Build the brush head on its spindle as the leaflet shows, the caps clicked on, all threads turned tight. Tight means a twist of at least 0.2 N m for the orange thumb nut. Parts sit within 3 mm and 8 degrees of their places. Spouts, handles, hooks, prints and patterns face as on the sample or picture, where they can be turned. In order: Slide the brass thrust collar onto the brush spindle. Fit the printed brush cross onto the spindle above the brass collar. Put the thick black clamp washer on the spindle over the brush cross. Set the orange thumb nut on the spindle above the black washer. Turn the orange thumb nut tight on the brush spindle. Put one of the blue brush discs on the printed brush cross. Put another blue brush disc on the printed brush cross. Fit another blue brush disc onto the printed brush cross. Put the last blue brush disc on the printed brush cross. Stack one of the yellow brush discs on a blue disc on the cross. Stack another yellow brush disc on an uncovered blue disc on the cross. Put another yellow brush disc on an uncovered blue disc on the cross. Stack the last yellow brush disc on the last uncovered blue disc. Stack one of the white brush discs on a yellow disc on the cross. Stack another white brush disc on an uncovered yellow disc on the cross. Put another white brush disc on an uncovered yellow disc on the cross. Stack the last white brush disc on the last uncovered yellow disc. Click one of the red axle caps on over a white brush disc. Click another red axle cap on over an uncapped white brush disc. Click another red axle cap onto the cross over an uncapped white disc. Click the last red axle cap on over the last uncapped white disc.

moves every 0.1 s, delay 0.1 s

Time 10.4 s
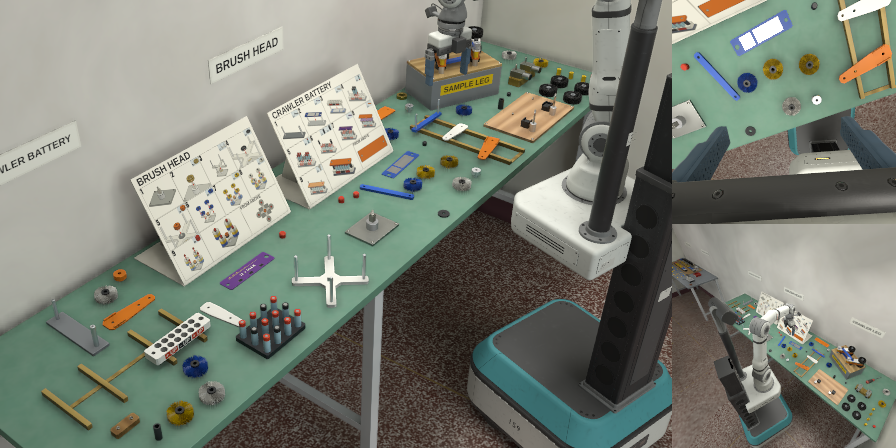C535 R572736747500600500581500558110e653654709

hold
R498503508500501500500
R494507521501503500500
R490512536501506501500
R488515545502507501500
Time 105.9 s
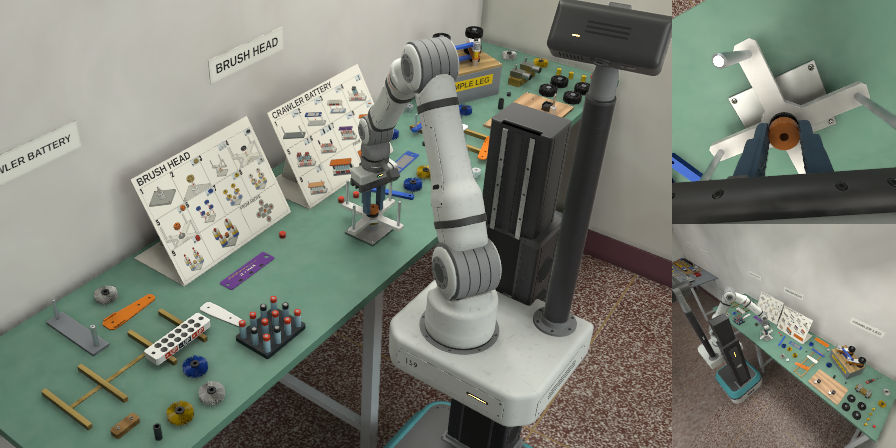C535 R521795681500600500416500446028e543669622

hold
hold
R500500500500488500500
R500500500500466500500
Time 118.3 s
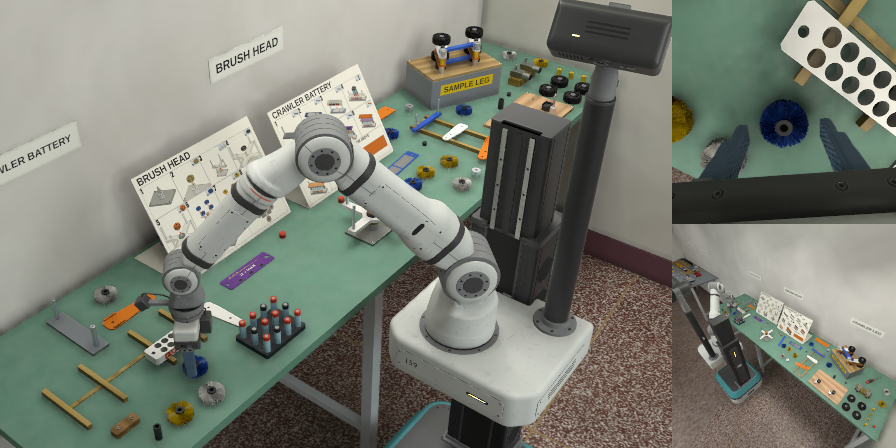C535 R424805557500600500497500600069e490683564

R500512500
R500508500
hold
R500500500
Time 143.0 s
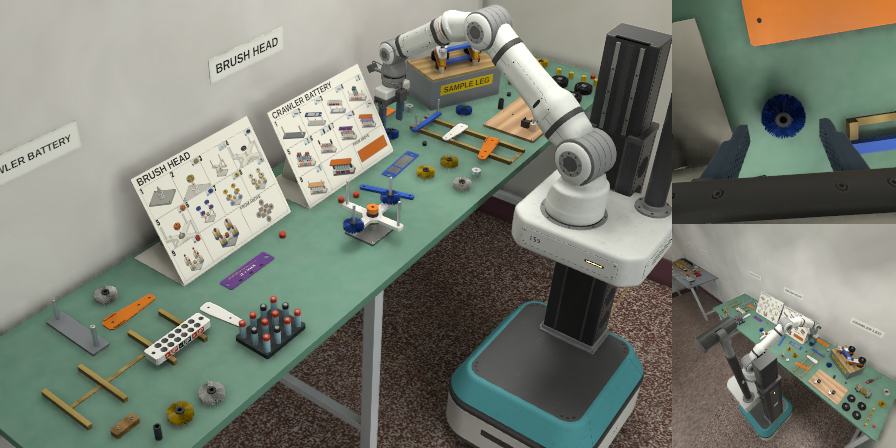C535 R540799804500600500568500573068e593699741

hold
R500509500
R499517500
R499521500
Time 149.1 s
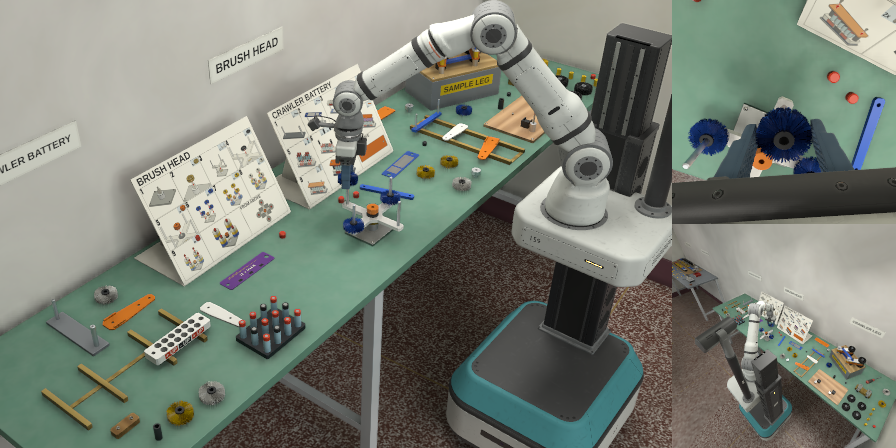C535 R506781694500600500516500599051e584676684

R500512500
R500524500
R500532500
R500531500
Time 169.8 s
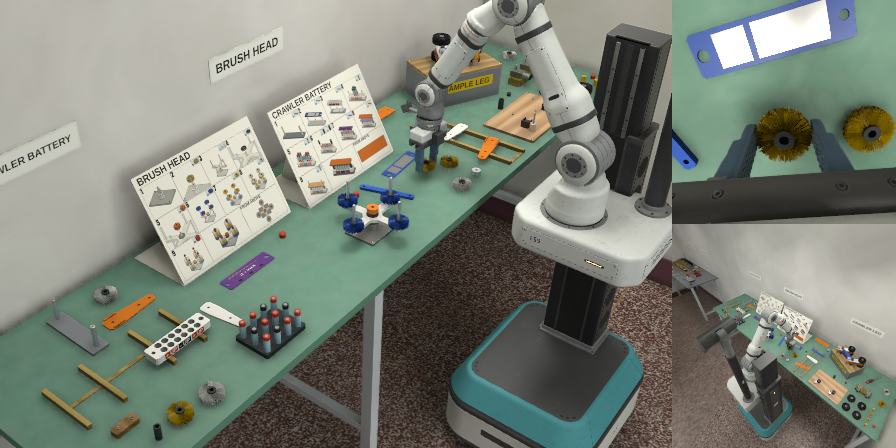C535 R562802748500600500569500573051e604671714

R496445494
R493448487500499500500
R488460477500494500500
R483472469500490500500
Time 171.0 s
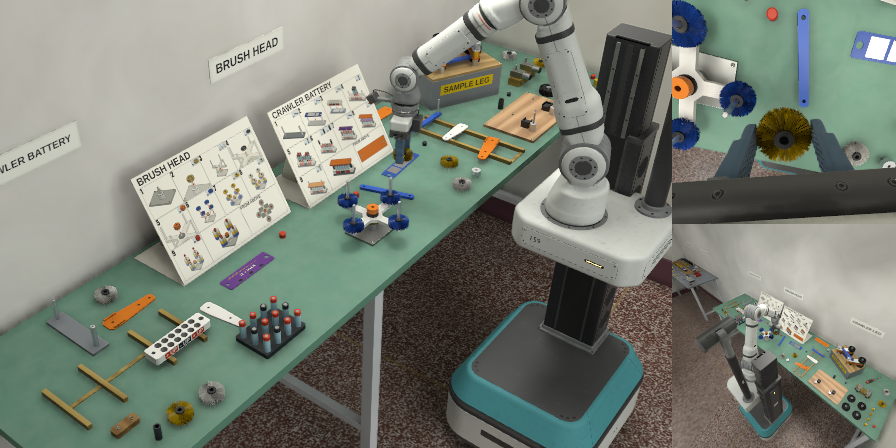C535 R540774709501600501530499595051e611661689

R482507467499489501500
R490512481499494500500
R496510492
hold
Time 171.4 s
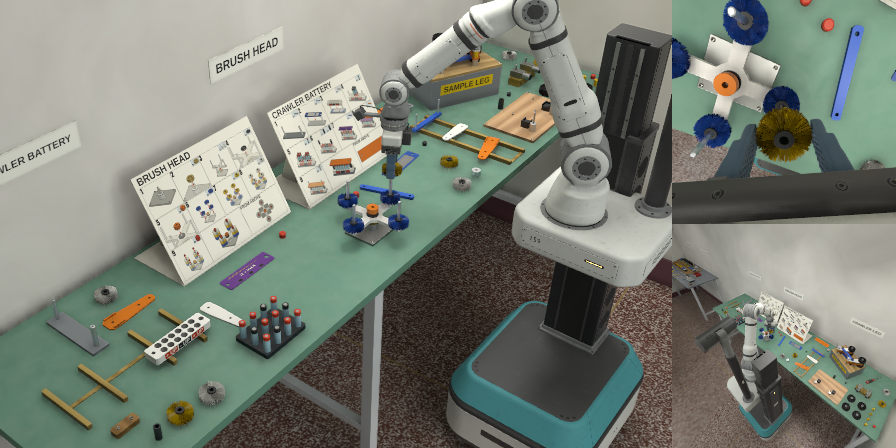C535 R534778698500600500516500599051e606662685

hold
hold
hold
hold
R500504500
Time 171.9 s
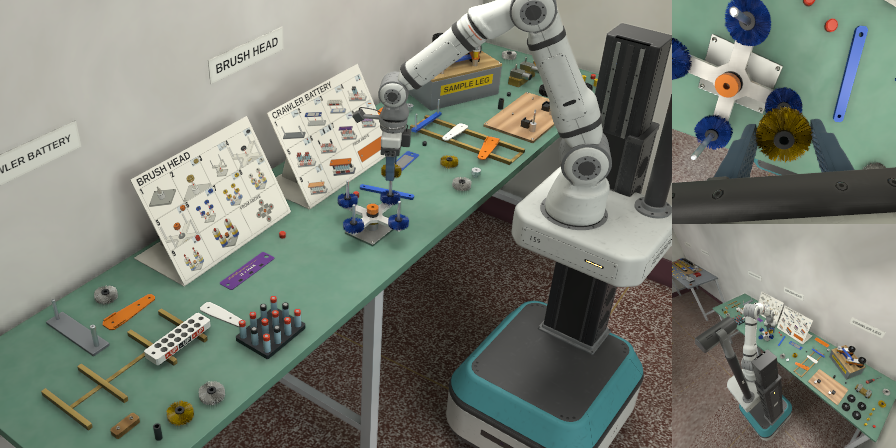C535 R534778697500600500516500599051e605663685

R500508500
R500510500
R500508500
hold
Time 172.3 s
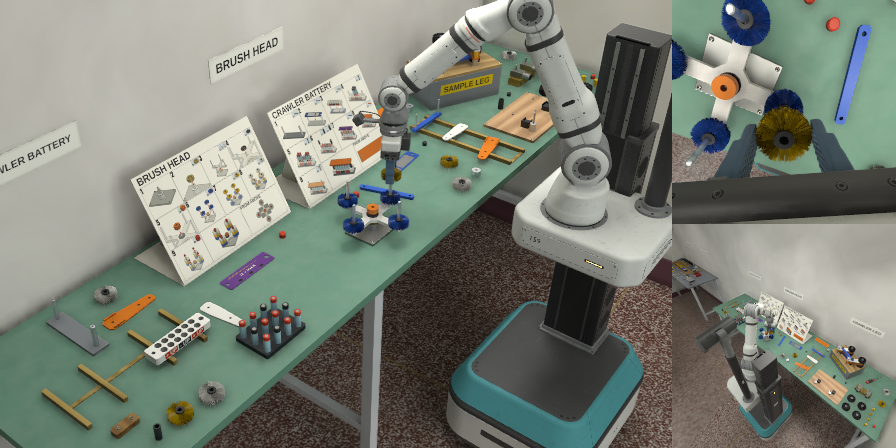C535 R534781697500600500516500599051e604664685

hold
hold
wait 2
R500509500
R500518500
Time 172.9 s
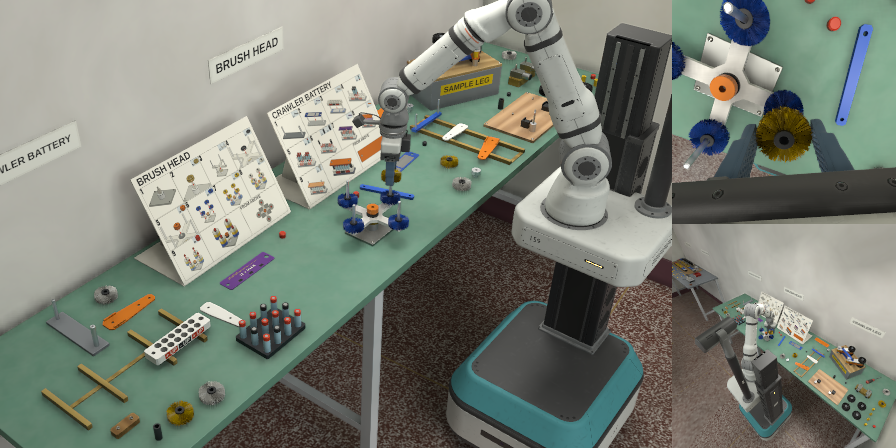C535 R534782697500600500516500599051e603664685

R500523500
R500521500
R500517500
R500513500
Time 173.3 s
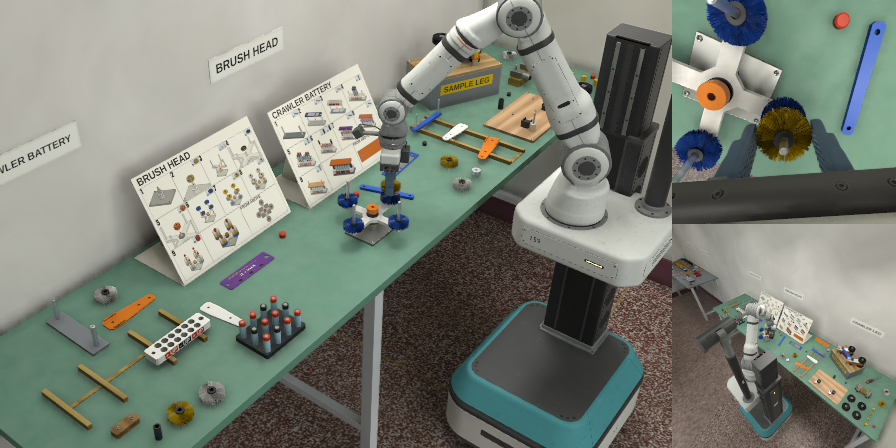C535 R533790698500600500516500599051e598666686

hold
R500502500
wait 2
R500500500500500500512
hold
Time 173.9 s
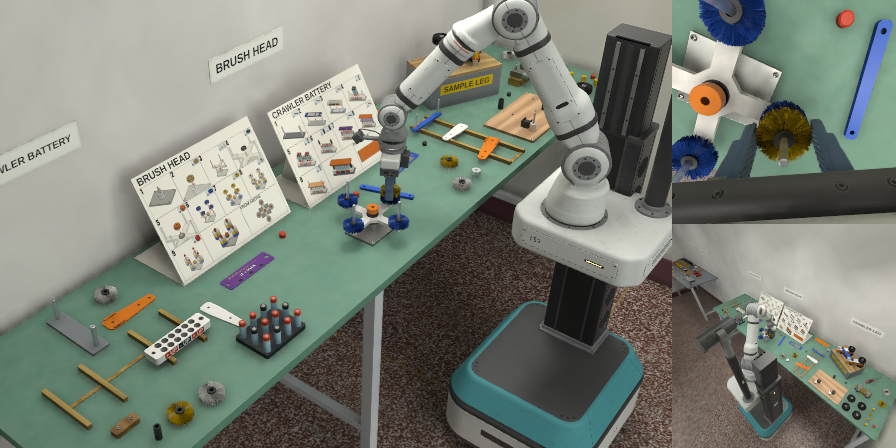C535 R533793698500600500516500599051e596668686

hold
hold
R500497500
R500483500
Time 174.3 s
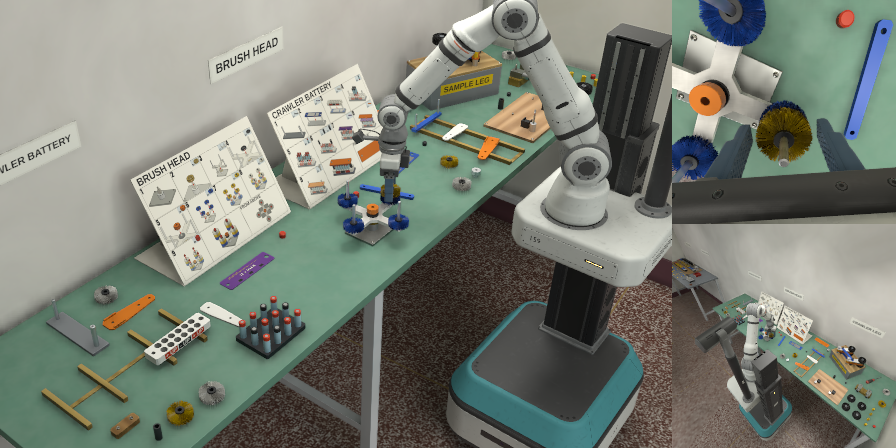C535 R533793698500600500516500599063e596668686

R502467501500501501505
R509460505500503501500
R517464510500507500500
R522479514500513499500
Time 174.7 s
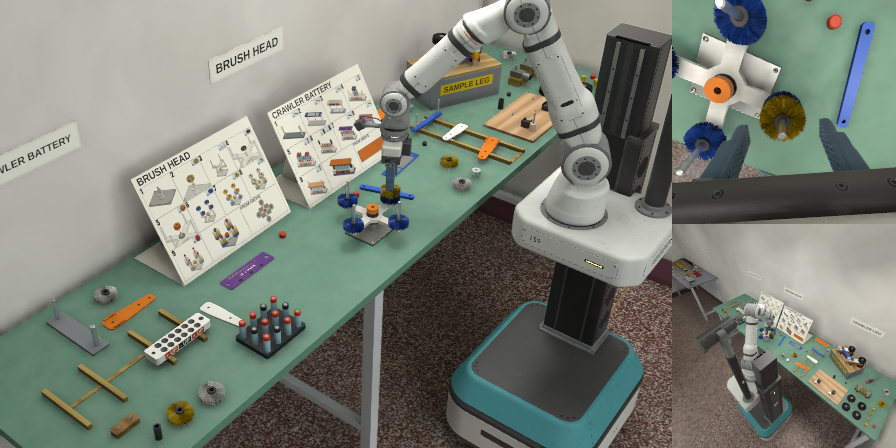C535 R535782698499600500518500598068e604663685

R526493518500518499500
R532505525500520500500
R537509533500520500500
R538511541500520500500
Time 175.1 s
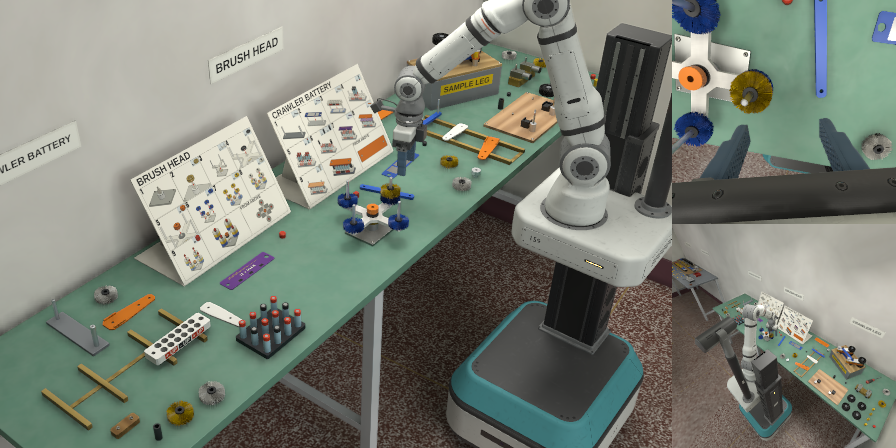C535 R545778705500600500539501592068e613660686

R533512546501518499500
R529513549501515499500
R527513551500512500500
R527513553500511500500
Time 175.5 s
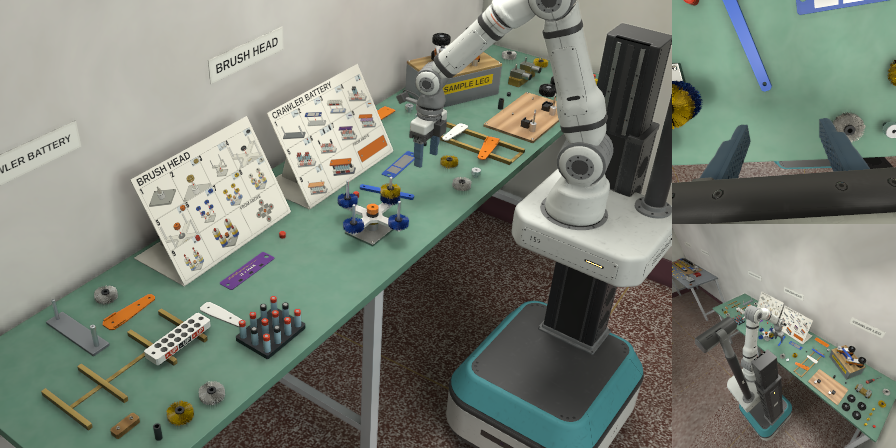C535 R560782723500600500561500579068e617659693

R527513553501511500500
R527513553501511499500
R527512552501510499500
R525514549501510500500
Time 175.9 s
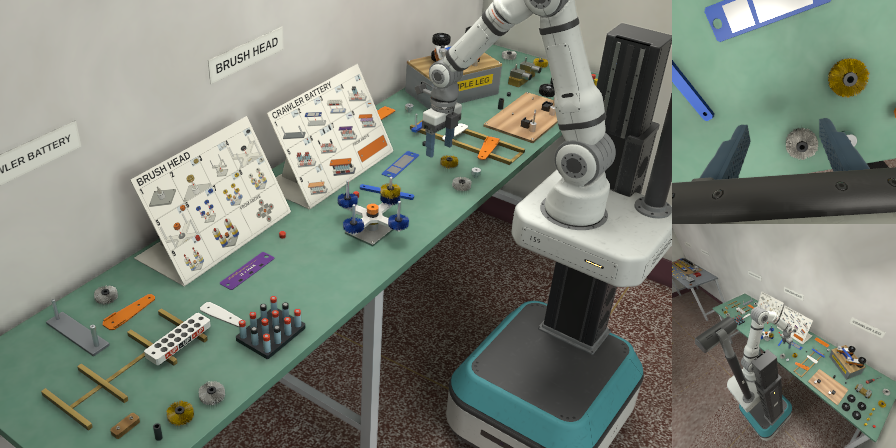C535 R571788744500600499573501568068e618661703

R521517543501510500500
R514523530
R508527517
R503519506
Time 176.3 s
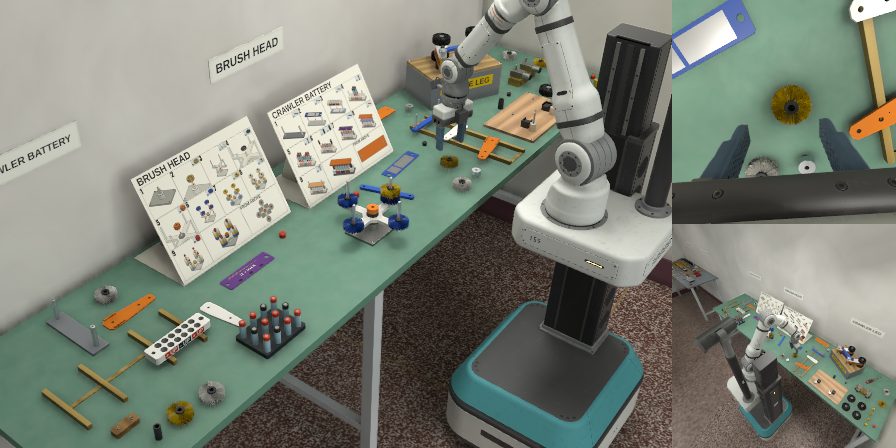C535 R580795761500600500581501558068e617666715

R501508502500500500500
hold
hold
R499508499
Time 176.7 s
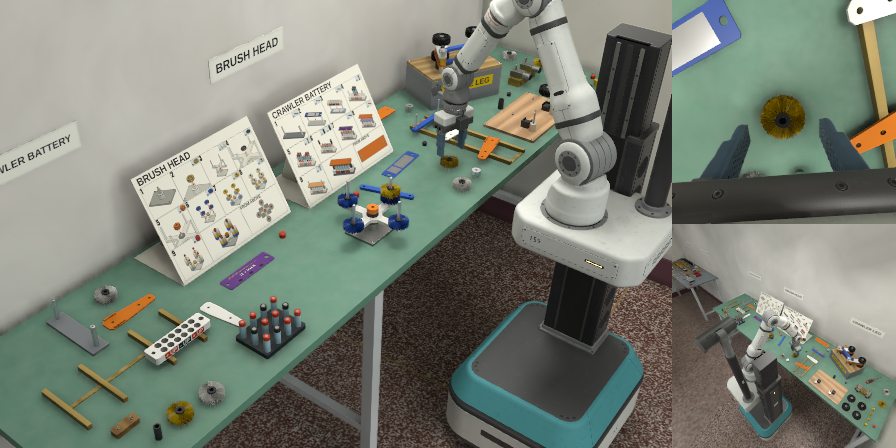C535 R581800763500600500581501558068e615668718

R499517499
R499520499
R500517500
R500514500
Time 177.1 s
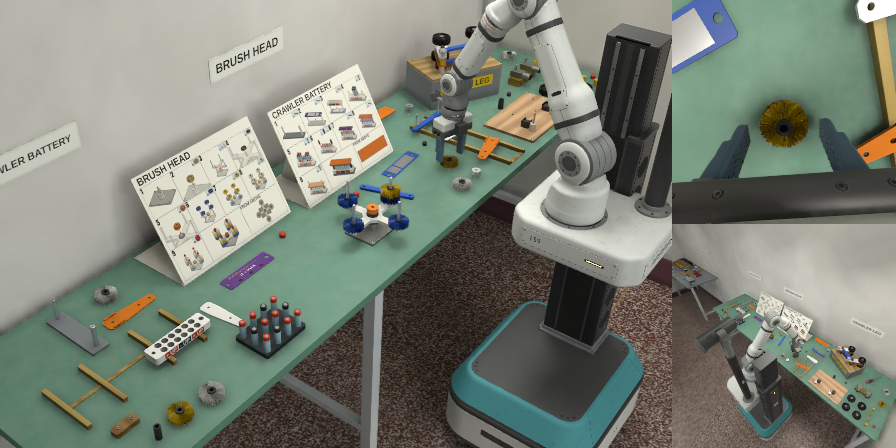C535 R580805762500600499581500558068e613671721

R500513500
R500508500
hold
hold
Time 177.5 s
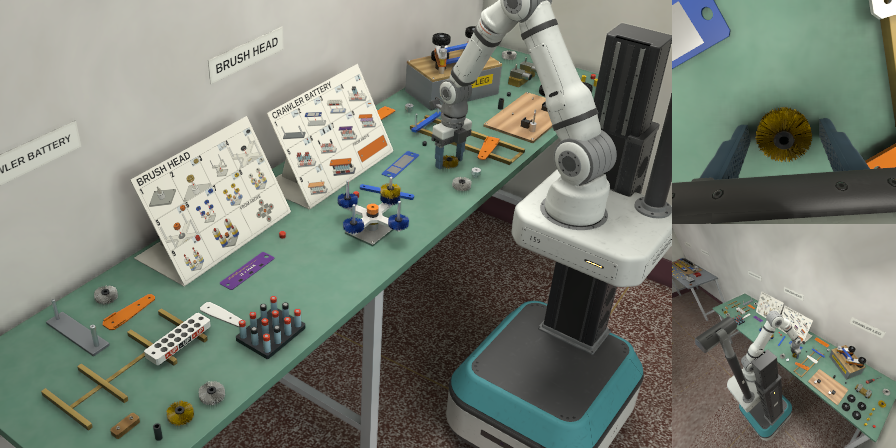C535 R580810762500600500581500558068e610673724

R500500500500500500479
hold
hold
hold
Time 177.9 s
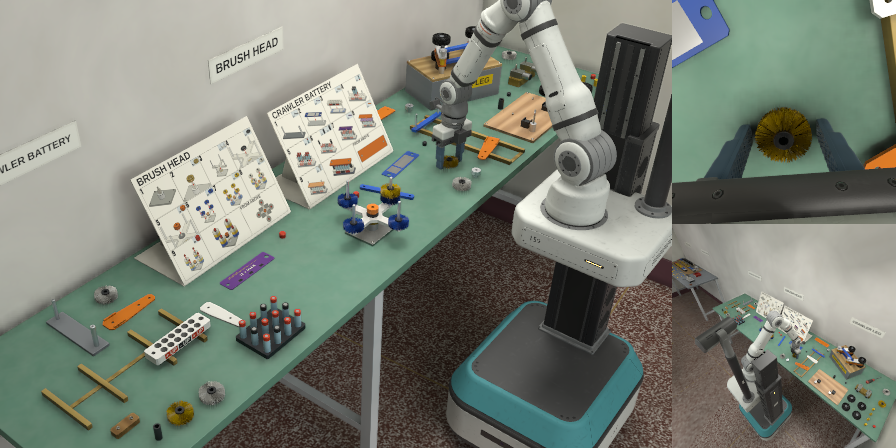C535 R581810762500600500581500558058e610673724

hold
hold
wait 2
R500484500
R500467500
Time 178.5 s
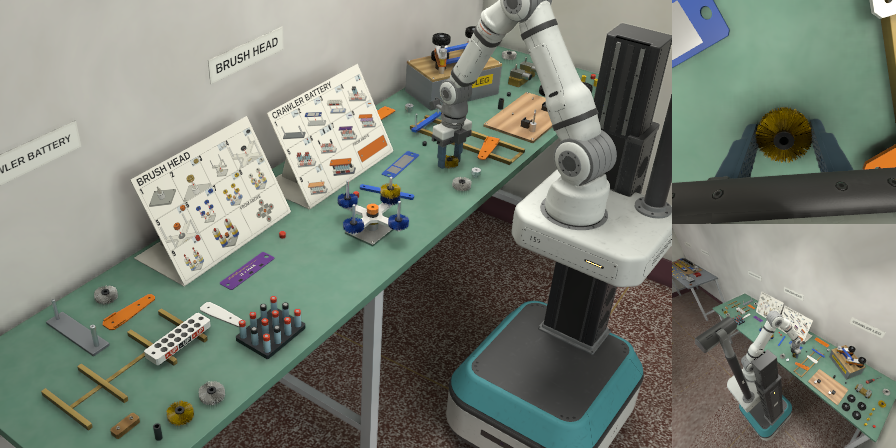C535 R581810762500600499581500558050e610673724

R500451499
R499446498
R496445493
R494448486
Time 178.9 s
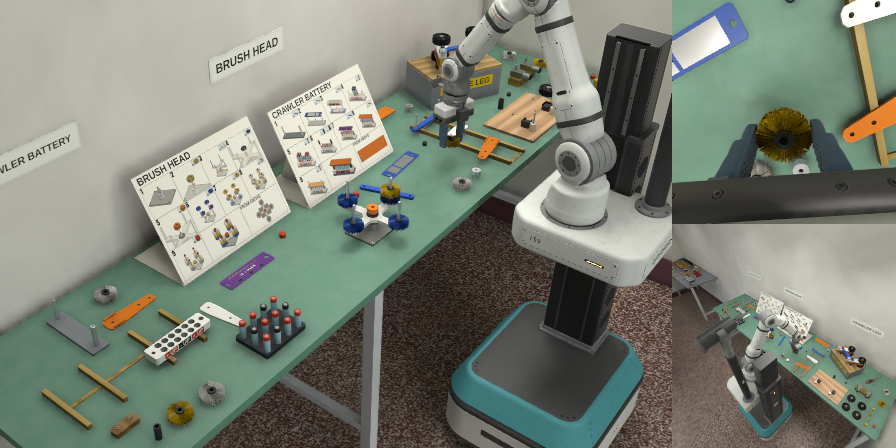C535 R580790762500600500581500558050e618665714

R489460476500497500500
R486473469500493500500
R484486466500488499500
R484493466500484500500
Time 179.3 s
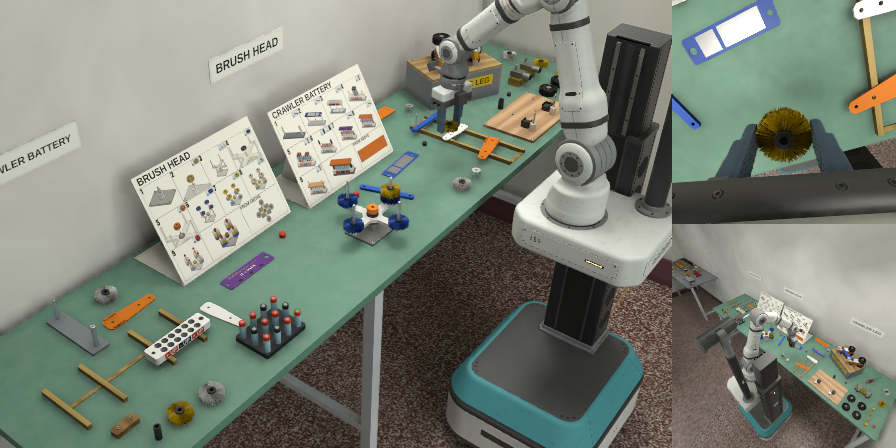C535 R576776752500600500577500563050e625659701

R482498460499482500500
R479500453499482500500
R476500448500483500500
R476500448500483500500
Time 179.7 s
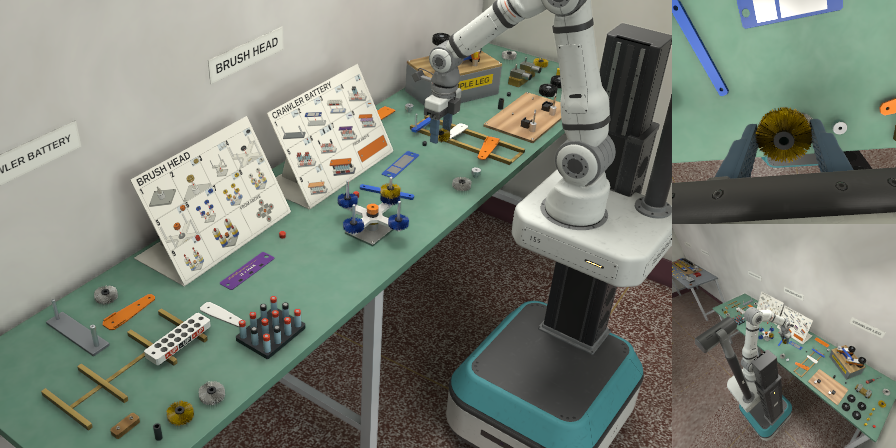C535 R568775735500600500559500581050e625657694

R476500448500483500500
R476500448499484500500
R476500448499484501500
R476500448499483501500
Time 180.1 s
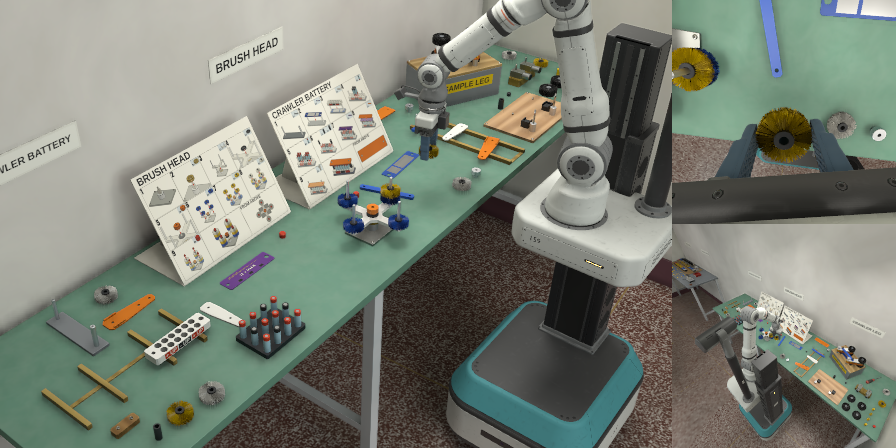C535 R558775713500600501539499592050e623657687

R476501448499483500500
R475501448499483500500
R475500448499484500500
R476500448500483500500
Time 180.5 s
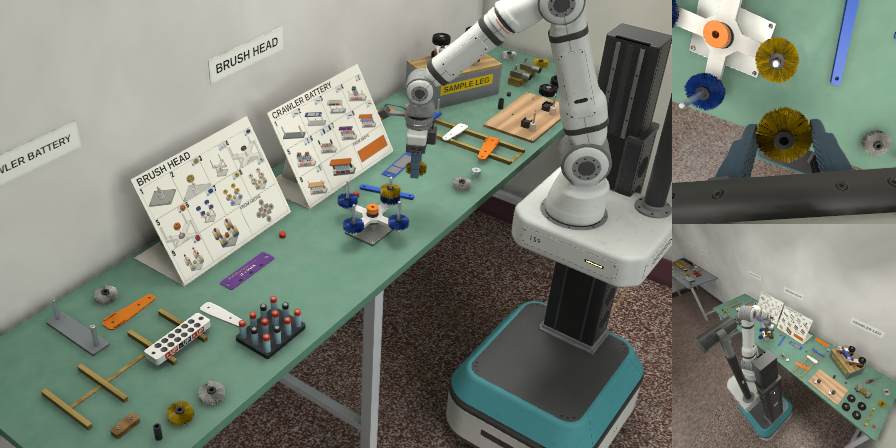C535 R548775693500600500516500599050e619657682

R477500450500483500500
R478501454499483501500
R484507466499488501500
R490512480
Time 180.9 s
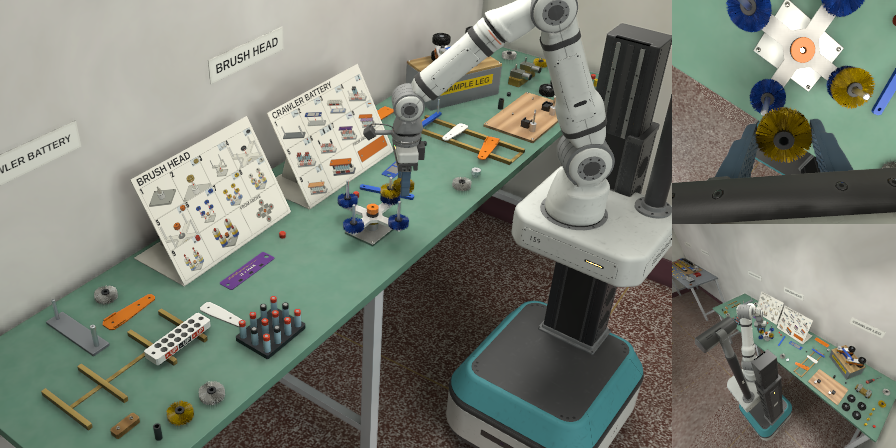C535 R539775673500600500492500600050e612659676

R495510491
hold
hold
hold
hold
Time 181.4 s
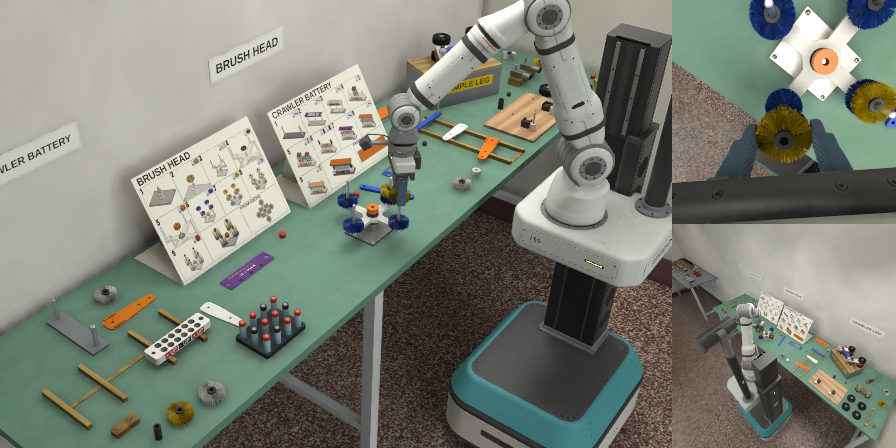C535 R537778670500600500490500600050e608661674

R500504501
R500508501
R500510500
R500507500
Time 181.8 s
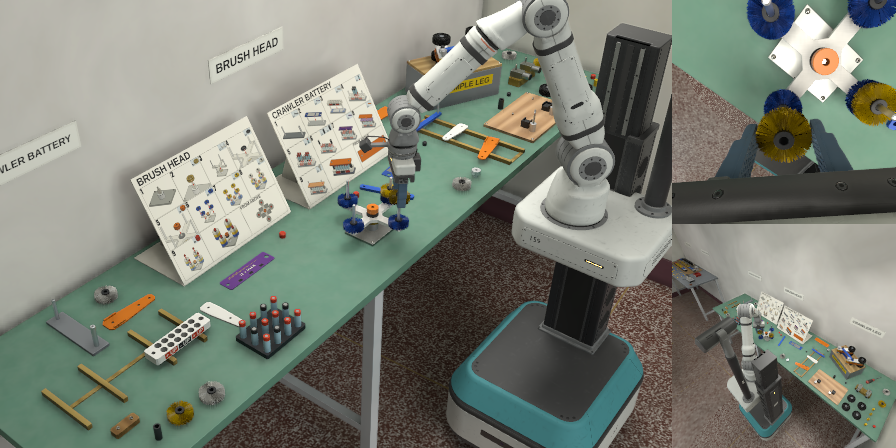C535 R537780670500600500490500600050e607662674

R500505500
hold
hold
hold
R500508500
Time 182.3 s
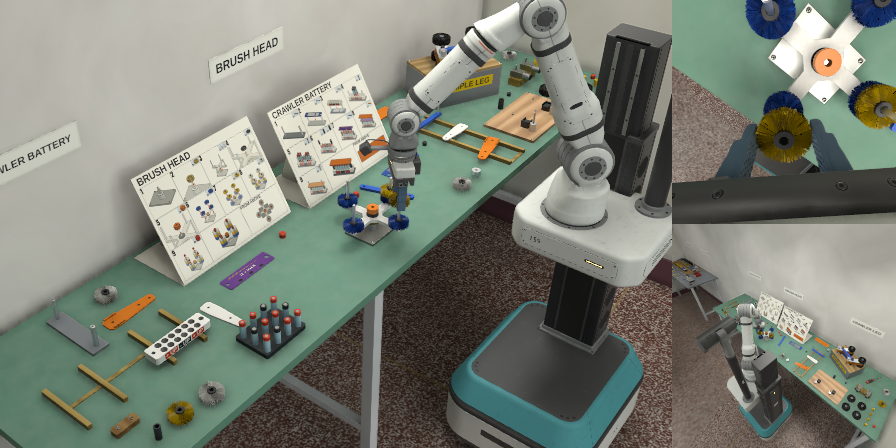C535 R537782670500600500490500600050e606662674

R500517500
R500523500
R500522500
R500518500
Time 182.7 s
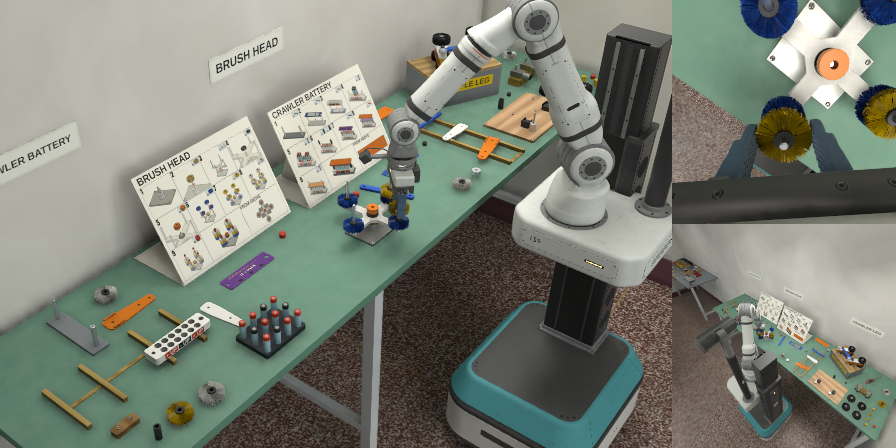C535 R537789670500600500490500600050e602664674

R500512500
R500506500
hold
hold
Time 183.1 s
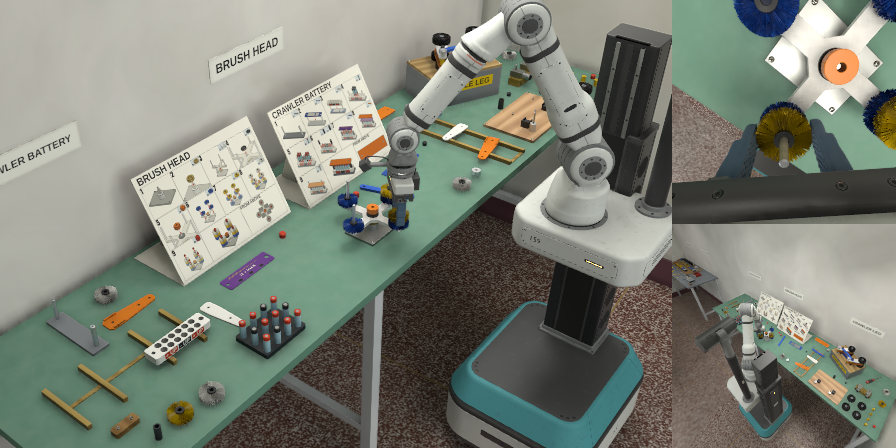C535 R537793670500600500490500600050e598666674

R500500500500500499514
hold
R500500500500500500500
hold
hold
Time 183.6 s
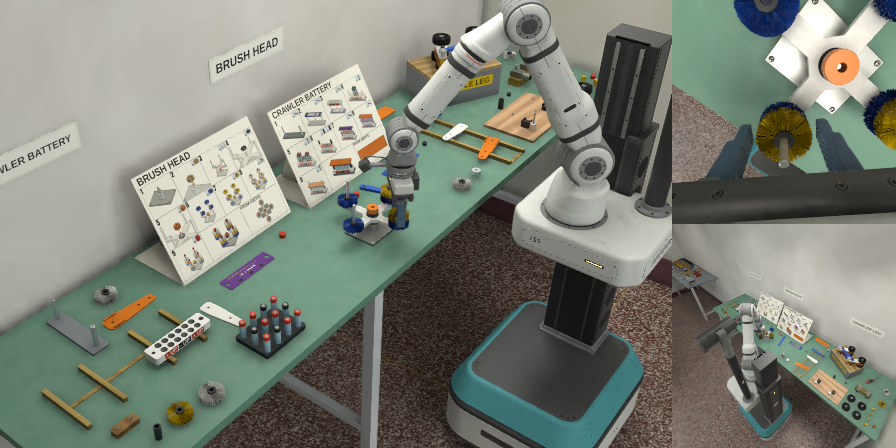C535 R537793670500600500490500600064e598666674

hold
R500492500
R500477500
R500462501
R501452503
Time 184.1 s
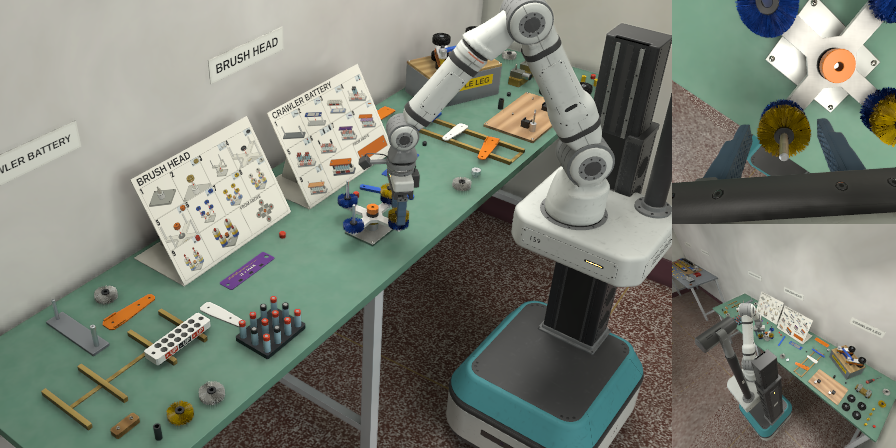C535 R537789670500600500490500600064e601665674

R505451511
R510457523
R515471531500504500505
R515488532501511500500
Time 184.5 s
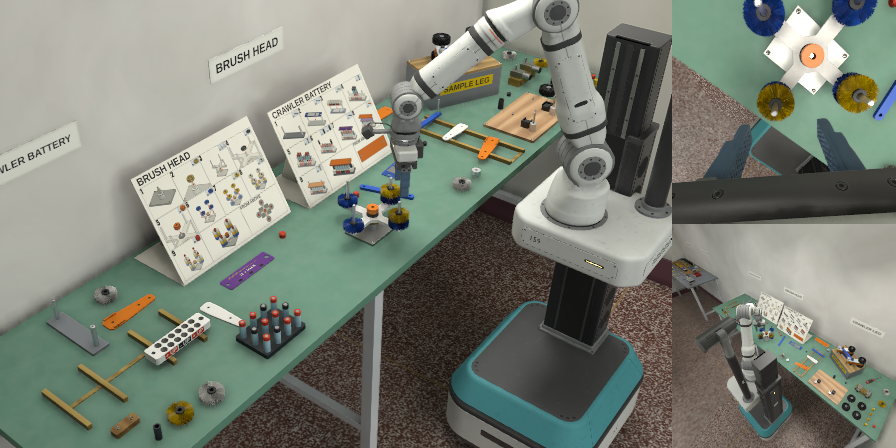C535 R539770674500600500490500600064e614659676

R515501534502516501500
R517509539502517501500
R521512545502516501500
R522514548502515501500
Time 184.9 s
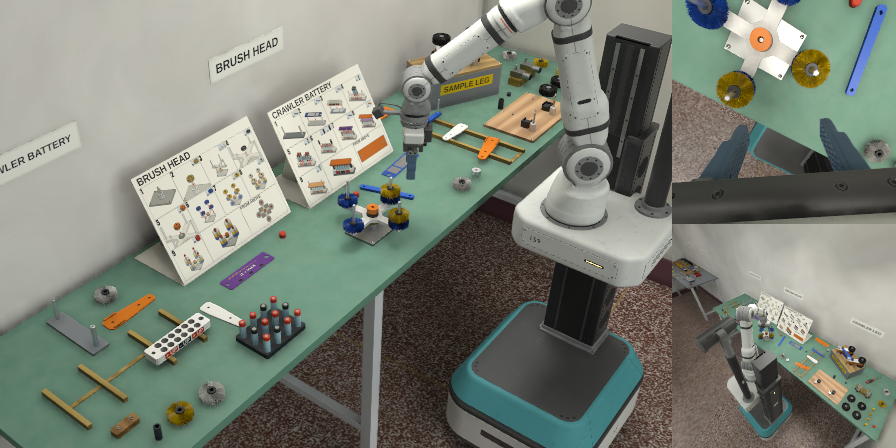C535 R546769688499600502509499600069e621657680

R522514549502514501500
R522514549502514501500
R522513549502515501500
R523514549502515501500
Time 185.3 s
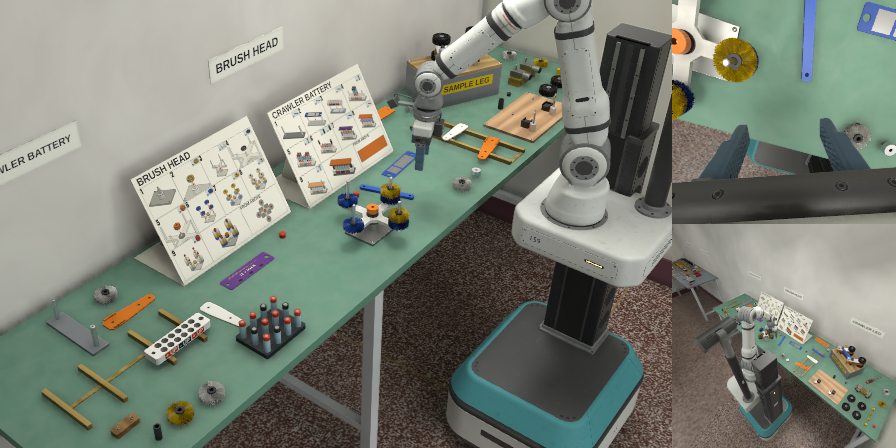C535 R555775708498600504529497596069e623656684

R523514549502514501500
R522514549502514500500
R519512544502513500500
R516510536501511501500
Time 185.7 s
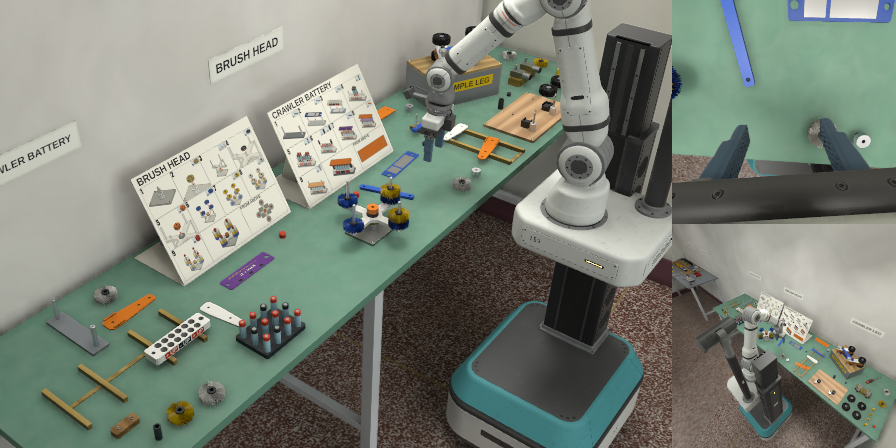C535 R564780728498600506549496587069e623657691

R511507524501507501500
R505503511
hold
hold
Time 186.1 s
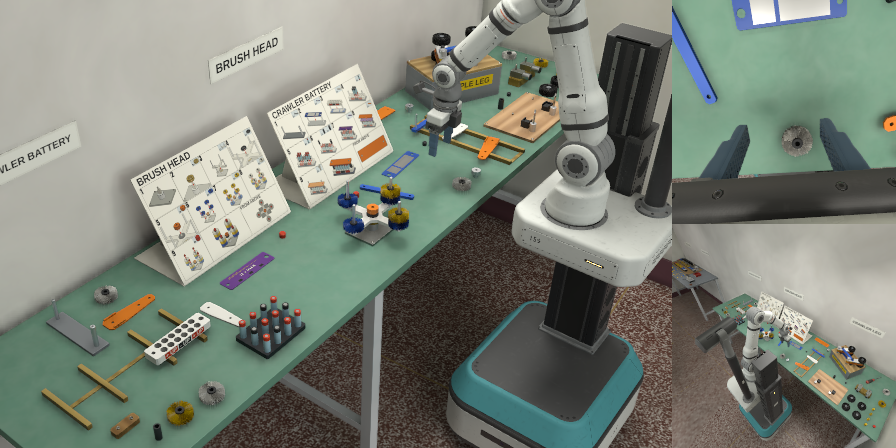C535 R569783738497600507558496581069e622658696

R500500500
B498500500
B493500500
B486500500
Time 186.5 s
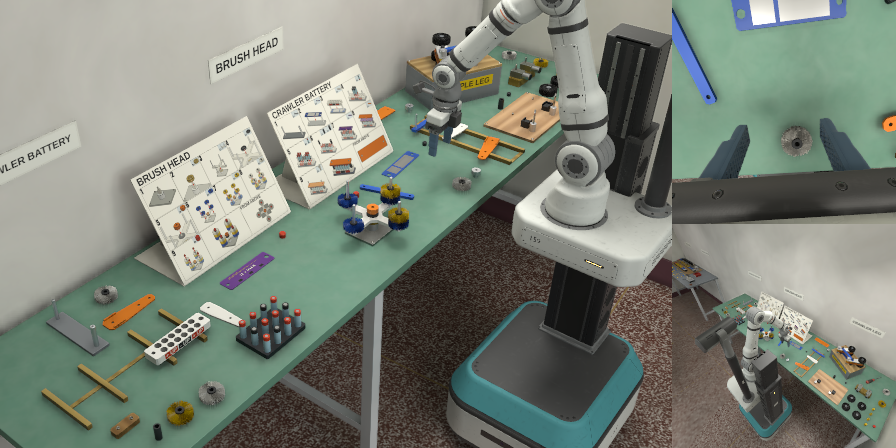C535 R569783738498600508558495581069e622658696

B479500501
B472500501
B465500501
B459500502
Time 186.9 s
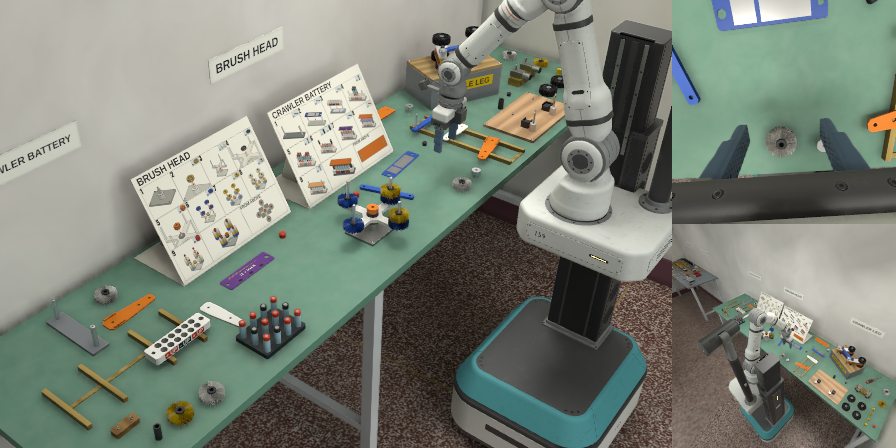C535 R574783744498600508558495581069e627658702

B454500502
B449500503
B446500504
B444499504
